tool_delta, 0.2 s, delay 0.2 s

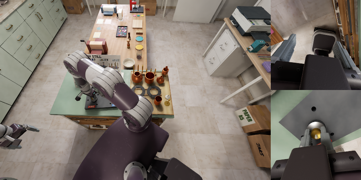R -339 814 402, -1 100 0, 93 1 -38, 25. L -600 677 83, 0 100 0, 57 0 82, 94. Base. Head -55 60. Camera 875, 0 86 50, 100 0 0

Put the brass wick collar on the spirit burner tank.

R499502502500500597475 L500500500500500500500 B500500500
